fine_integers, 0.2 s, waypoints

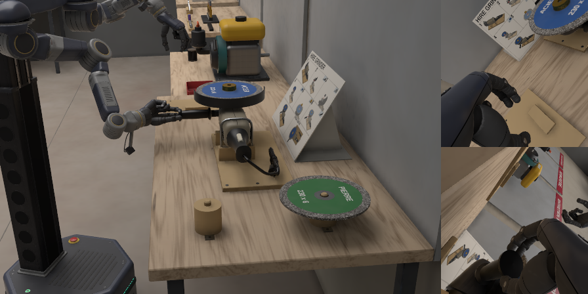R 506 32 105, 94 34 0, -34 94 0, 36, tips 15 21 124, 24 72 125, 6 72 125, -10 43 56, -22 41 51. L 402 329 271, 0 1 -100, -100 -1 0, 46, tips 15 -16 124, 23 -77 125, 7 -77 125, -10 -40 66, -22 -39 59. Base. Camera 1104 -1634 738, -24 89 -39, 97 25 -2
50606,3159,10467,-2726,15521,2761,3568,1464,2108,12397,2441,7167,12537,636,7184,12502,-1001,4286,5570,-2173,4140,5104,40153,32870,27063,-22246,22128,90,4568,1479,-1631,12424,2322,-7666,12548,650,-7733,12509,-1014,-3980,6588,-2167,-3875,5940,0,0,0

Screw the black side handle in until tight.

50589,3120,10525,-2293,15576,3195,2098,1728,4820,11590,2234,5898,12256,549,5893,12012,-1014,4316,5546,-2132,4139,5106,40151,32849,27074,-22243,22128,95,4568,1480,-1594,12429,2304,-7673,12540,647,-7667,12504,-1020,-3977,6577,-2141,-3874,5953,3,1,-3
